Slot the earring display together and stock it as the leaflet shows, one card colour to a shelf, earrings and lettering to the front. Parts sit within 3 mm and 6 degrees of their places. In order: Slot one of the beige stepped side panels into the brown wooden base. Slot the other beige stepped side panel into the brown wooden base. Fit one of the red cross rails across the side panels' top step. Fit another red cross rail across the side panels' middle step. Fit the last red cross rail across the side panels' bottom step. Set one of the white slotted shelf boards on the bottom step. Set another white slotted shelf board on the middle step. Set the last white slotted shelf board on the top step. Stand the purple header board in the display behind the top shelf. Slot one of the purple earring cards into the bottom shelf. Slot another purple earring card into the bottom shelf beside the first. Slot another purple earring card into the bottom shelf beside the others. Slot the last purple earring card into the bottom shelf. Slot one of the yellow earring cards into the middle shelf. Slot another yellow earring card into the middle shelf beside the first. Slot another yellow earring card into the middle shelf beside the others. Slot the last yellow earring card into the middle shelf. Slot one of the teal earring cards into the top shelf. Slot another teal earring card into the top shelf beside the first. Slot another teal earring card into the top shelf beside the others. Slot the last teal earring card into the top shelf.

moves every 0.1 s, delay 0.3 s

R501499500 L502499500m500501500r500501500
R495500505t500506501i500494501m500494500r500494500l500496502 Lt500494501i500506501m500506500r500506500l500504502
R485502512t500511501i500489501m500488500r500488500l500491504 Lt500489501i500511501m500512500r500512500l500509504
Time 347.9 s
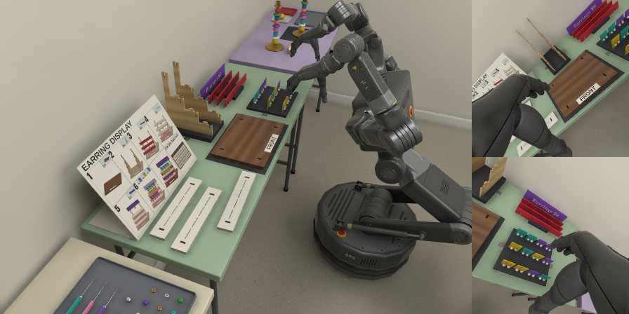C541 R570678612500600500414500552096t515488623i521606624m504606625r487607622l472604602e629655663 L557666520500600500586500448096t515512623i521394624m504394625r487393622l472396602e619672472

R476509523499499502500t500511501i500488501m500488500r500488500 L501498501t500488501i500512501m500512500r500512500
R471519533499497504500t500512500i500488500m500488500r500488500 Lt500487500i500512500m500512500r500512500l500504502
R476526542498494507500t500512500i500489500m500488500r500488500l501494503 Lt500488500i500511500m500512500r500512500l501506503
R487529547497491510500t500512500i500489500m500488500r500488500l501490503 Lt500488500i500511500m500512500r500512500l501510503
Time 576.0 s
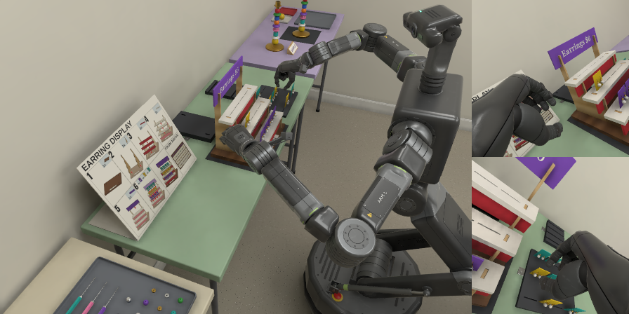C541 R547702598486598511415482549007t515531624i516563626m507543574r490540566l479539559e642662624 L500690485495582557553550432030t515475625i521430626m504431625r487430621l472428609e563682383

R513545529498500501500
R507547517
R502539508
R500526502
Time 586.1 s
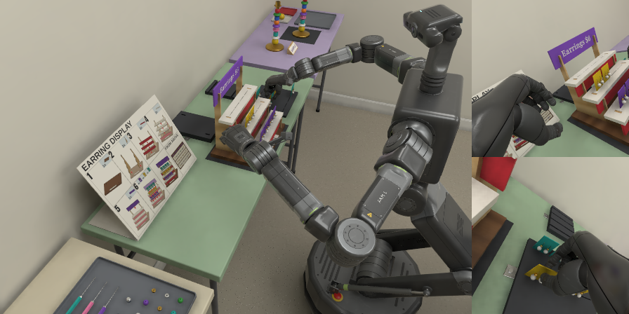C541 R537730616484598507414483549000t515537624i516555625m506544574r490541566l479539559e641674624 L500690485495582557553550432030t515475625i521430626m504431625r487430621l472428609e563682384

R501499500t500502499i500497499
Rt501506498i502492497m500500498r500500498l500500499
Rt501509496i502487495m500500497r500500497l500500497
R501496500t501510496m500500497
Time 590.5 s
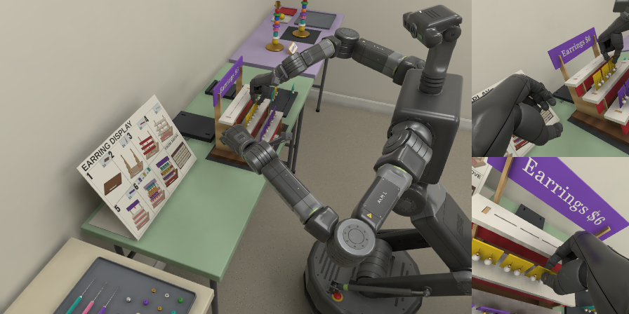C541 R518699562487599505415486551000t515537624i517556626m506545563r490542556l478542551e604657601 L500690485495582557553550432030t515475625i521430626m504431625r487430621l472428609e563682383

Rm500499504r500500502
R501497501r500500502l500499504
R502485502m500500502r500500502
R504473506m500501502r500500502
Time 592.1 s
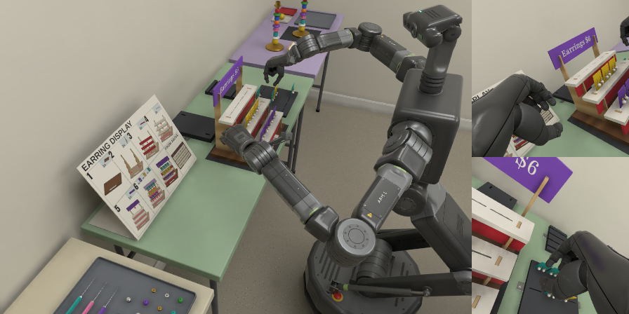C541 R536699601487599505415486550008t515530624i516563626m507544575r490540566l478539560e634660622 L500690485495582557553550432030t515475625i521430626m504431625r487430621l472428609e563682383

R516520553501500501500
R513531546501500502500
R509541535
R505546523
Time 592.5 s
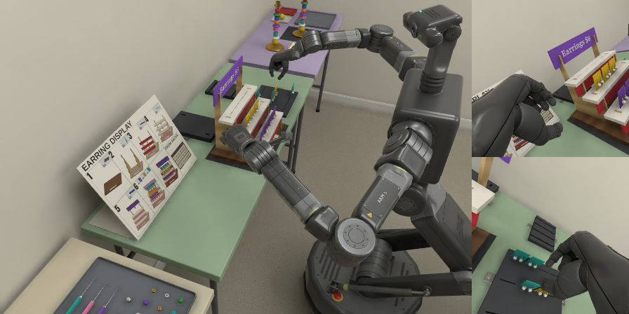C541 R543704623485599506414484549008t515530624i516563626m507544575r490540566l478539560e648664626 L500690485495582557553550432030t515475625i521430626m504431625r487430621l472428609e563682384

R501541511
R500532504
R500519500
R500510500
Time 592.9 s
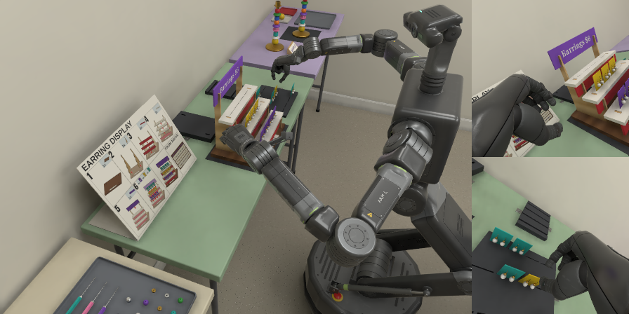C541 R546719638484599507415483549008t515530624i516563626m507544575r490540566l478539560e654670627 L500690485495582557553550432030t515475625i521430626m504431625r487430621l472428609e563682384

hold
R501501500
Re500497500
hold
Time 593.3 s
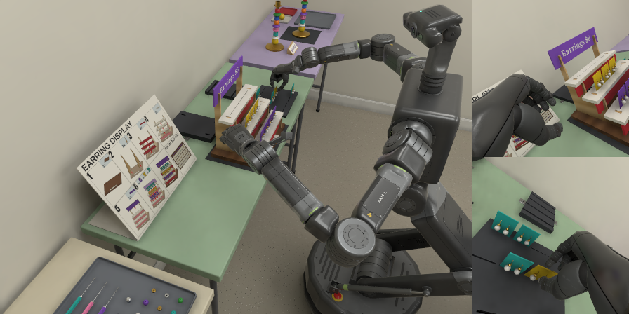C541 R546729639484598507415483549008t515530624i516563626m507544575r490540566l478539560e653674627 L500690485495582557553550432030t515475625i521430626m504431625r487430621l472428609e563682384

hold
hold
hold
hold
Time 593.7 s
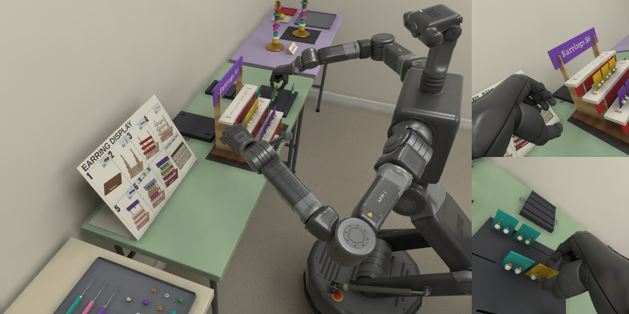C541 R546730639484598507415483549008t515530624i516563626m507544575r490540566l478539560e653673627 L500689485495582557553550432030t515475625i521430626m504431625r487430621l472428609e563682384

R500498499
hold
hold
R501499500
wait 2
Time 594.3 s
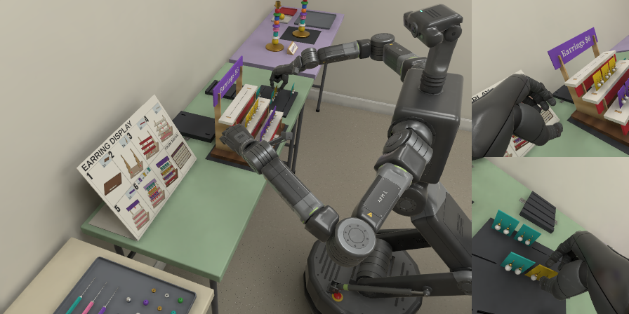C541 R546730639484598507415483549008t515530624i516563626m507544575r490540566l478539560e653673627 L500690485495582557553550432030t515475625i521430626m504431625r487430621l472428609e563682384

Rt500505500i500494500
hold
Rt500505500i500494500
Rt500504500i501494500
Rt500504500i501494500
Rt500504500i501494499
Rt500505500
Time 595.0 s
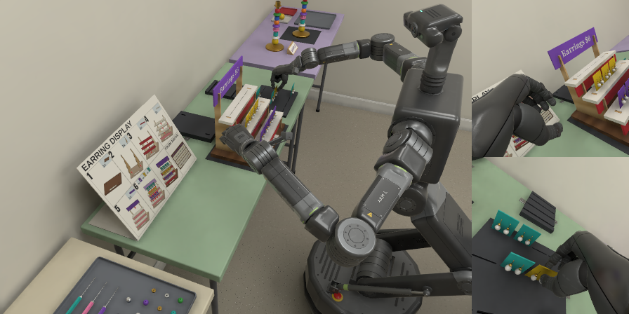C541 R546730639484598507415483549001t515535624i516558626m507544575r490540566l478539560e653673627 L500690485495582557553550432030t515475625i521430626m504431625r487430621l472428609e563682384

Rt500505500i500498499
Rt500502499i500495499
Rt501506497i502490497m500500498r500501498l501500499
R501491500t501510496i502485495m500500497r500500497l501500497
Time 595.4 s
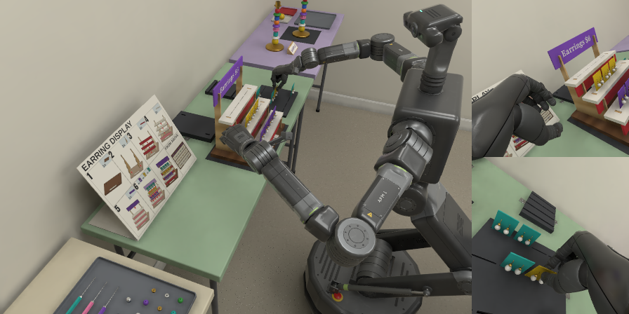C541 R546730639484598507415483549000t515538625i517553626m507544575r490540566l478539560e653673627 L500690485495582557553550432030t515475625i521430626m504431625r487430621l472428609e563682384

R501477500m500500497r500500497
R501460499t501511496m500500497r500500497l501500497
R503448498m500500497r500500497l501501497
R504443495t502512496i502489496m500500497r500500497
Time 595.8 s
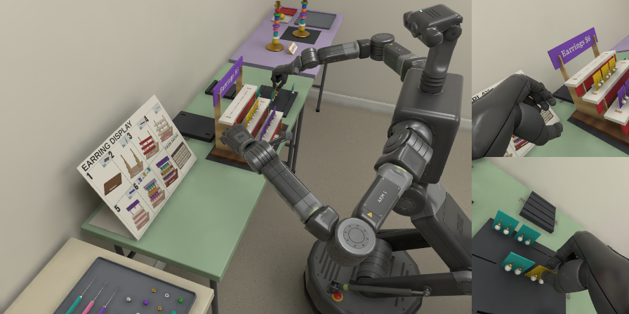C541 R546729639484599507415483549000t515540624i516552626m507544573r490540564l479539558e653673627 L500690485495582557553550432030t515475625i521430626m504431625r487430621l472428609e563682384

R506442491m500500497r500500497l500500498
R510454482m500500497r500501497l500500498
R517473470499499499500
R511488459m500500497r500501498l500501498e503492500
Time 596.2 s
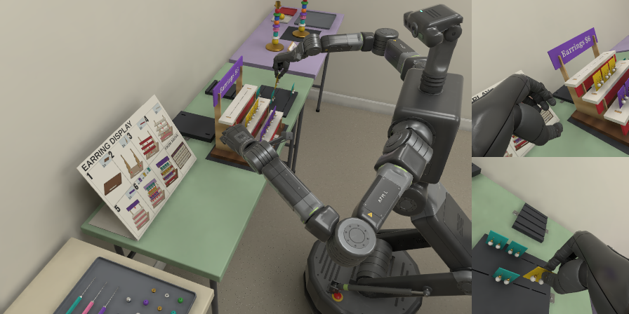C541 R546711638484598507415482549000t514539624i517551625m507544569r490540561l479540555e654667627 L500689485495582557553550432030t515475625i521430626m504431625r487430621l472428609e563682383

R494492453
R479491450
R472492449m500501498r500501499l500501499
R472491449500500499500
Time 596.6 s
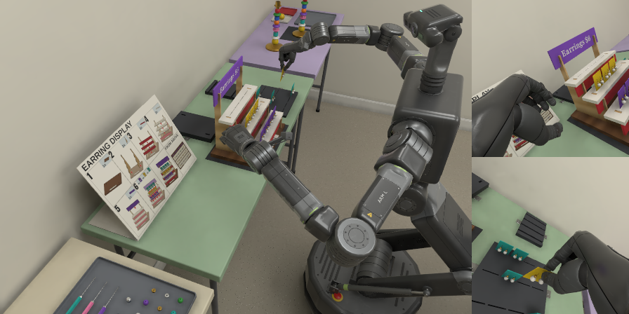C541 R551699628484599506414483549000t514539624i517550625m507544566r490541558l479540552e657663627 L500690485495582557553550432030t515475625i521430626m504431625r487430621l472428609e563682384

R473490449
R474490449t503512496r499502499
R474491449e455489480
R473491449e454488476
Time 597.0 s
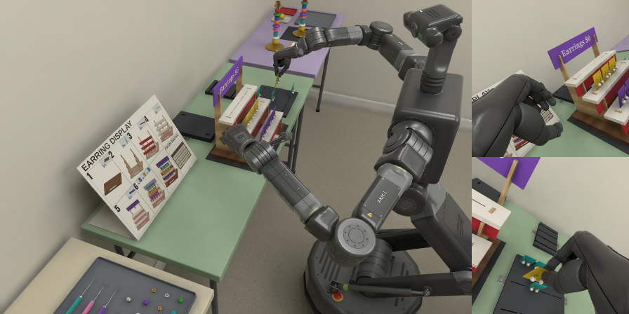C541 R541696608485599506414484549000t514539624i517550625m507545563r490542556l478541551e643660625 L500690485495582557553550432030t515475625i521430626m504431625r487430621l472428609e563682384

R473490450
R477496456
R483504466
R491511480
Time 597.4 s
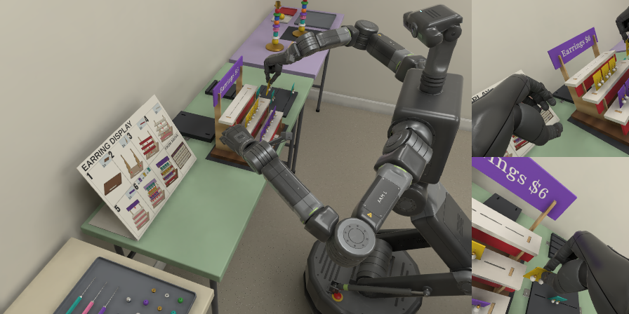C541 R530692588485599506414484549000t515539624i517550625m507545563r490543556l478541551e625656617 L500690485495582557553550432030t515475625i521430626m504431625r487430621l472428609e563682384

R497510492
R500506499
hold
hold
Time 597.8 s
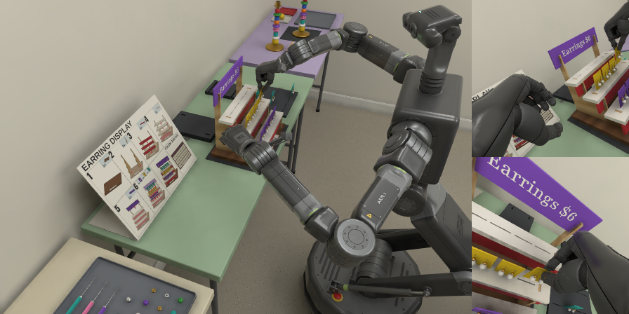C541 R522693573486599506414484549000t515539624i517550625m507545563r490543556l478541551e613655609 L500690484495582557553550432030t515475625i521430626m504431625r487430621l472428609e563682383

hold
R501500502499501498500
R501501503497502497500
R501501503497502497500
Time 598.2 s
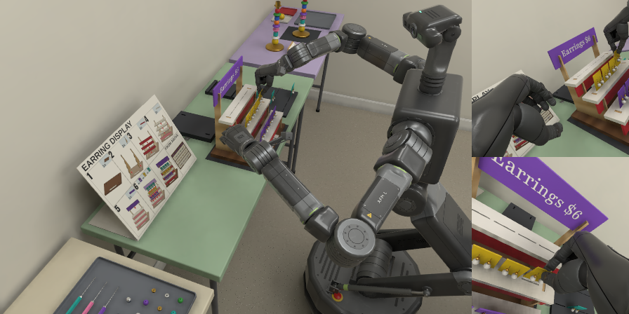C541 R522695573485599506414484549000t515539624i517550625m507545563r490543556l478541551e612656609 L500690485495582557553550432030t515475625i521430626m504431625r487430621l472428609e563682383

R501501501498502497500
hold
hold
R502499501
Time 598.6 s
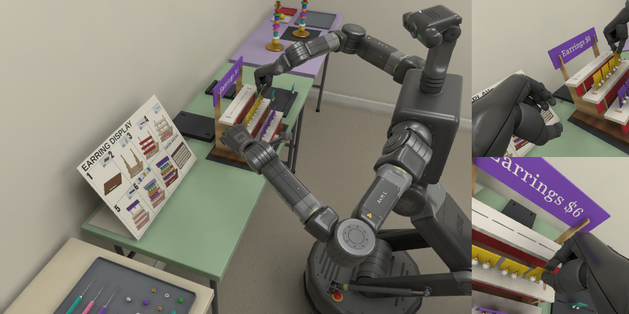C541 R522696573489599504415489551000t515539624i517550625m507545563r490543556l478541551e612656608 L500690485495582557553550432030t515475625i521430626m504431625r487430621l472428609e563682383

hold
hold
hold
hold
R502499501
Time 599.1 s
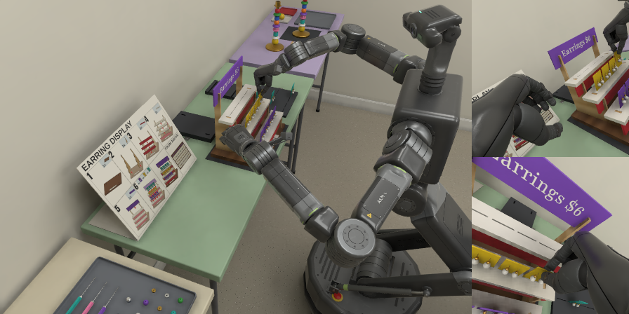C541 R522696573490599503415490552000t515539624i517550625m507545563r490543556l478541551e611656608 L500690485495582557553550432030t515475625i521430626m504431625r487430621l472428609e563682383

hold
hold
R501499501
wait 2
R501502500t503513496i502491497
R501505500
R501507500
R501506500
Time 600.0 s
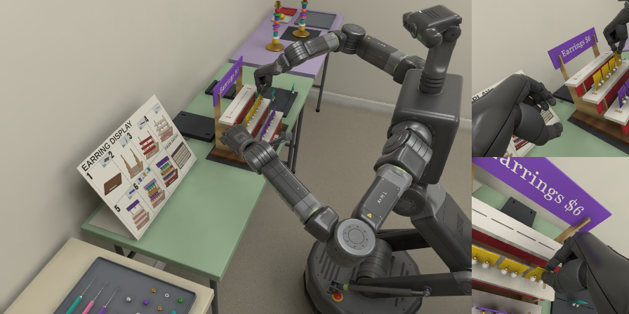C541 R522696574490599503415490552000t515539624i517550625m507545563r490543556l478541551e612656608 L500690485495582557553550432030t515475625i521430626m504431625r487430621l472428609e563682383

R501505500i501489496
hold
hold
hold
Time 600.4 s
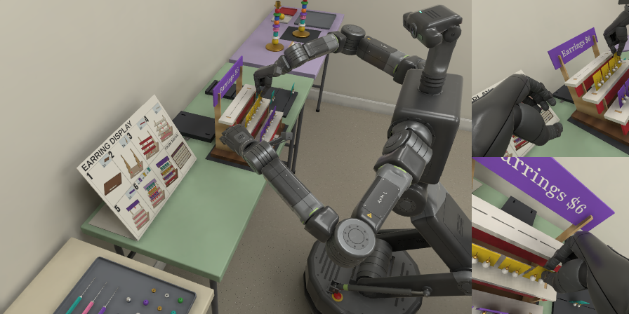C541 R522698574490599503415490552000t515540624i518551626m507545563r490543556l478541551e611657608 L500690485495582557553550432030t515475625i521430626m504431625r487430621l472428609e563682383

hold
hold
Rt502509497i500491497
R501499501t501503499i500497499
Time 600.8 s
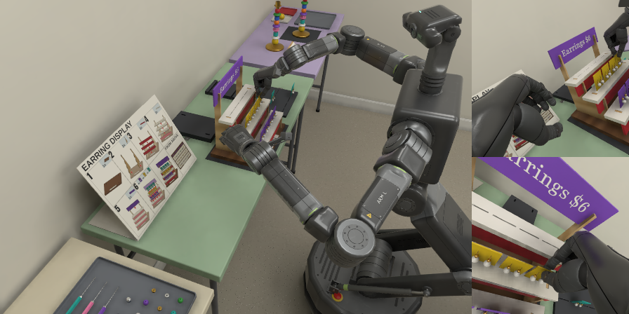C541 R522699574490599503415490552000t515540624i518551626m507545563r490543556l478541551e611658608 L500690485495582557553550432030t515475625i521430626m504431625r487430621l472428609e563683384

Rt500499500i500501500
Rt500499500
Rt500499500i500503501
Rt500499500
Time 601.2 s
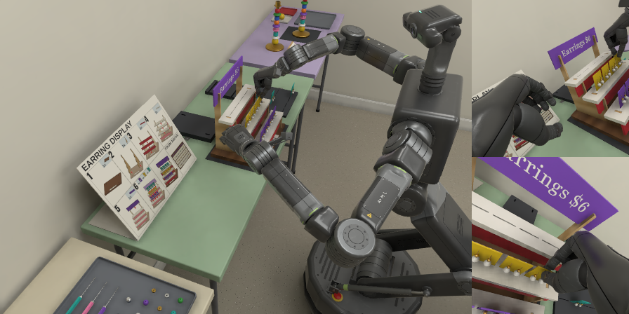C541 R522699574490599503415490552000t515539624i517552626m507545563r490543556l478541551e611658608 L500690485495582557553550432030t515475625i521430626m504431625r487430621l472428609e563682383

Rt500495500i499512501m500500502r500499501l500499501
Rt500491500i498511499m500499506r500499502l501498503
Rt500494500i498508499m500498507r500498506l501498505
Rm500499507r500499504
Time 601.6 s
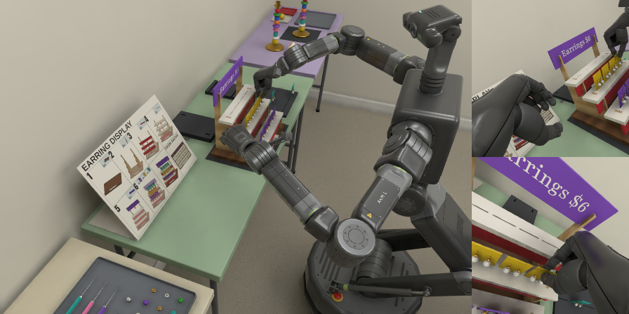C541 R522699574490599503415490552000t515537625i517553626m507545563r490543556l478541551e611658608 L500690485495582557553550432030t515475625i521430626m504431625r487430621l472428609e563682383

Rm500500505r501497504
Rm500500502r500499505l500500502
R502496500m499500502
R502484501l500500502
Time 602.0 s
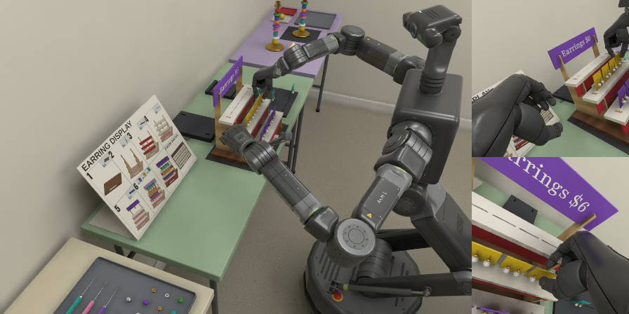C541 R522699574490599503415490552008t515530625i516563626m507543570r490541561l479539555e611658608 L500690485495582557553550432030t515475625i521430626m504431625r487430621l472428609e563682383

R504473505m500500502
R511477521501499501500r500500501l501500502
R519493538501499502500
R524508549
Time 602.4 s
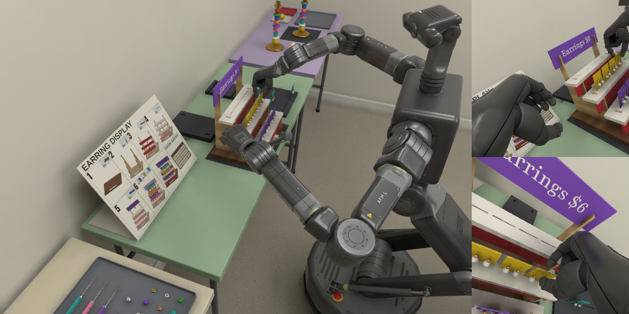C541 R522697574490599503415490552008t515530625i515563626m506543573r490540565l478539557e611657608 L500690485495582557553550432030t515475625i521430626m504431625r487430621l472428609e563682383

R526517551500500502500
R526521550501499502500
R525522549
R524522550501499501500
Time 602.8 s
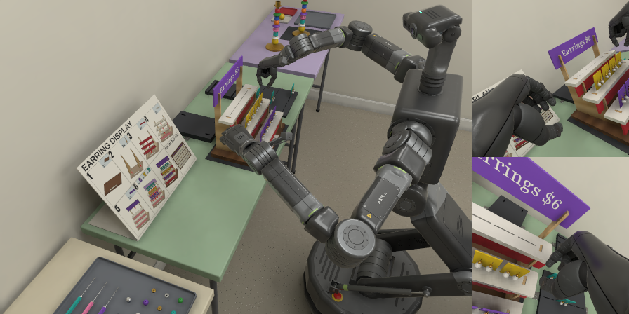C541 R528693586488599504415488551008t515530625i515564626m507543574r490540566l479539559e621656615 L500690485495582557553550432030t515475625i521430626m504431625r487430621l472428609e563682383

R522524551501500502500
R517528549501500502500
R511532546501499502500
R506539537501499502500
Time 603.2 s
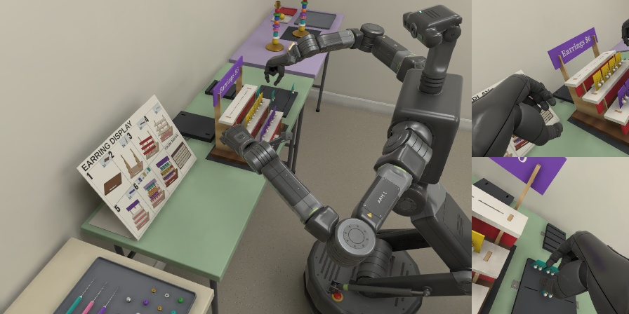C541 R537702606487599505414486550008t515530625i515564626m507543574r490540566l479539559e638662623 L500690485495582557553550432030t515475625i521430626m504431625r487430621l472428609e563682383

R503544527
R501541515
R500531506
R500518501e497505499
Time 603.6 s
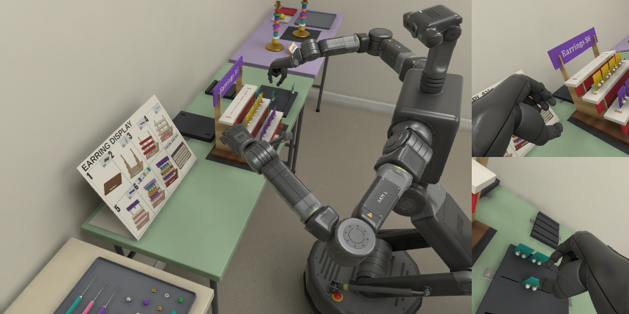C541 R541715624484599506414483549008t515530625i515564626m507543574r490540566l479539559e648668626 L500690485495582557553550432030t515475625i521430626m504431625r487430621l472428609e563683384

R500510500e497502499
R501503500e499500500
hold
R501499500
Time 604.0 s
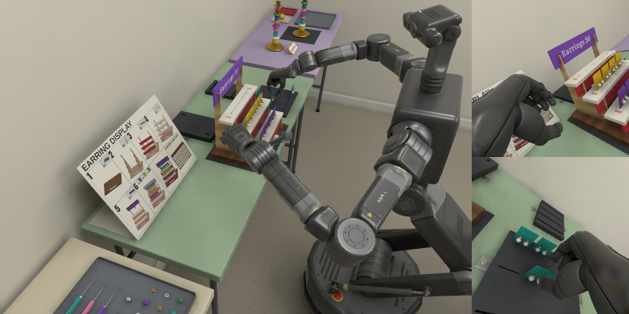C541 R541729628484598506414483549008t515530625i515564626m507543574r490540566l479539559e648673626 L500690485495582557553550432030t515475625i521430626m504431625r487430621l472428609e563683384

hold
hold
hold
hold
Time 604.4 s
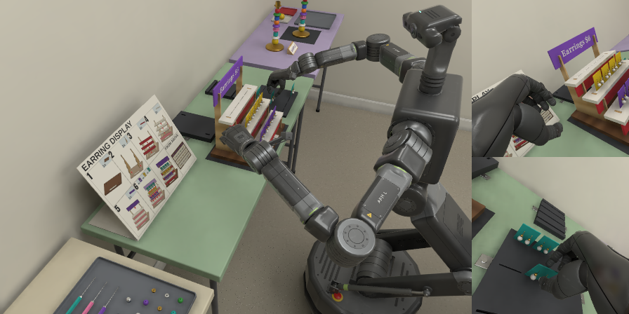C541 R541730628483598506414483549008t515530625i515564626m507543574r490540566l479539559e648674626 L500690485495582557553550432030t515475625i521430626m504431625r487430621l472428609e563683384

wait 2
R501498499t500506500i500494500
hold
Rt500506500i501493500
R501499500t500506500i501493500
Rt500505500i501493500
Rt500506500
Rt500503499i500495499
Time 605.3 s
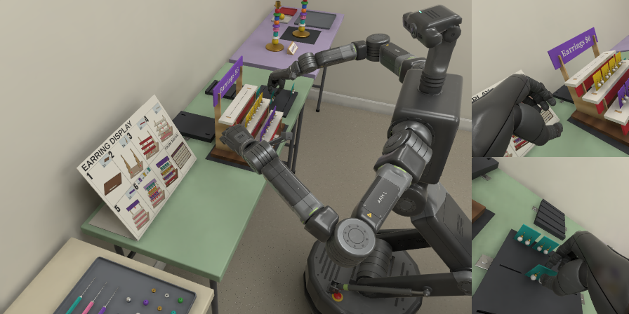C541 R541729628483598506415483549000t515535625i516558626m507543574r490540566l479539559e648673626 L500690485495582557553550432030t515475625i521430626m504431625r487430621l472428609e563683384

Rt501506497i502491497m500500498r500500498l500500499
Rt501510496i502487495m500500497r500500497l500500497
Rt501511495i502488495m500500497
R502491499t501512496m500500497r500500497l501501497
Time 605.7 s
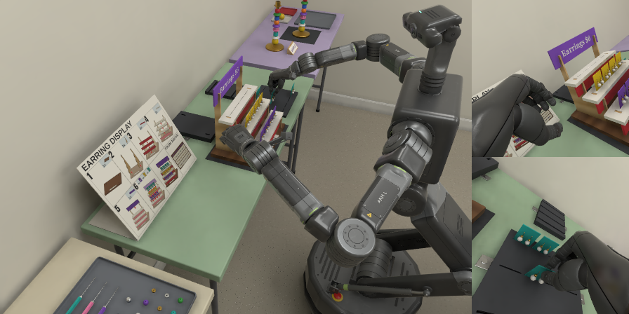C541 R541729628483598506415482549000t515540625i516554626m507543574r490540566l479539559e648673626 L500690485495582557553550432030t515475625i521430626m504431625r487430621l472428609e563683384

R502477499i502491496m500500497r500500497
R501460497m500500497r500500497l501501498
R500444492t502513495m500500497r500500497l500500498
R498445484t502507498i500498499m500500497r500501497l500500498
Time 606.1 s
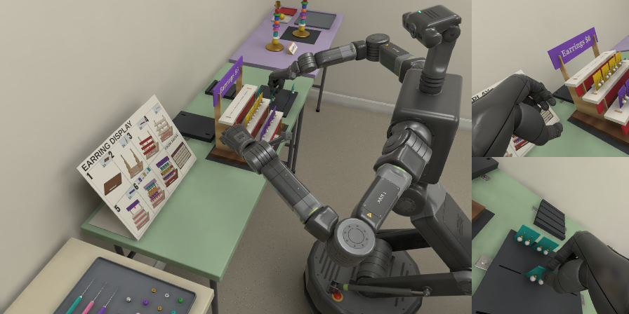C541 R541729628484598506414483549000t515539624i517551625m507543571r490540563l479539556e648673626 L500690485495582557553550432030t515475625i521430626m504431625r487430621l472428609e563683383

R494448475500500499500t502508498m500501499r500501499l500500499
R490454468t503509498i500497499r500501500l500500501
R488458462500500499500t503509498i500498499m500500502r500501502l500500502
R485462459t503507499i500499500m500500503r500500502l500500502e472477490
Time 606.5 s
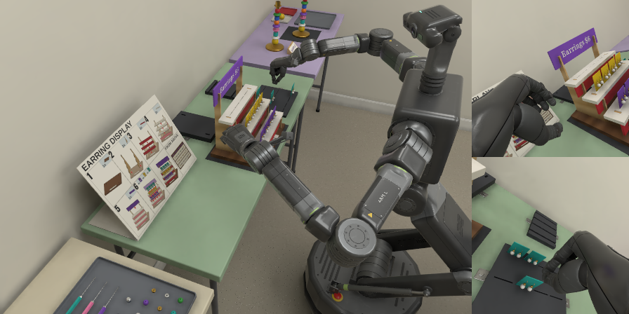C541 R541714626483598507415482549000t513540624i518547624m507543568r490540560l479540554e648667626 L501689485495582557553550432030t515475625i521430626m504431625r487430621l472428609e563682383

R482465456500500499500t503505499i500501500m500499504r500500503l501499503e468478487
R478470455t502504500i499502501m500500504r500499503l501499503
R475476454m500500503r500500503l500499503
R472480454t502503499i500502500m500500502r500500503l500500502
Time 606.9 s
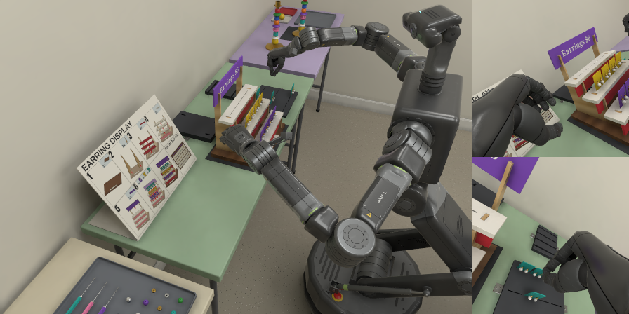C541 R537696613484599506414483549000t513539625i517548625m507544568r490541560l478540555e639659624 L500690485495582557553550432030t515475625i521430626m504431625r487430621l472428609e563683384

R471482453t502504499i500499500m500500502
R471484453
R471485453t502505499
R471485453t502506498i501496499m500500499r500500499l500500499
